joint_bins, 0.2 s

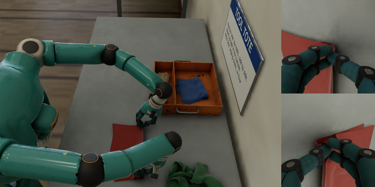R joints 105 35 -96 55 120 -94 -144, 521 -126 32, -44 -1 -90, -90 -1 44, 0, tips 0 -4 145, 12 7 146, -12 8 146. L joints 93 37 -70 62 -82 100 46, 519 116 31, -37 -1 -93, 93 0 -37, 0, tips 0 7 145, 12 -2 145, -12 -2 146. Torso joints 439. Base. Camera 535 -664 1022, -2 70 -71, 100 3 0

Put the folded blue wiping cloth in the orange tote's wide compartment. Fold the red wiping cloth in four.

127 128 128 130 125 132 129 0 128 128 128 128 128 128 128 128 128 128 126 127 123 127 127 125 0 128 128 128 128 128 128 128 128 128 128 128 128 128
